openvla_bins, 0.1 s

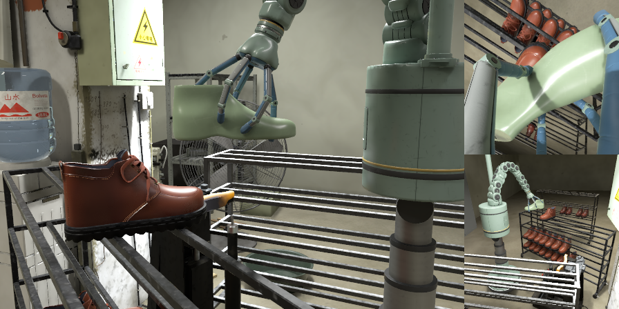R -7 -72 900, -41 91 7, 15 14 -98, 64, tips 0 -31 191, 112 -36 184, 29 40 191, -20 28 191, -102 -33 189. Camera 1165, -1 -99 -16

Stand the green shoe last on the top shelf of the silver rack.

126 123 150 128 139 130 69 128 128 128 128 128 128 129 128 128 128 128 128 128 128 128
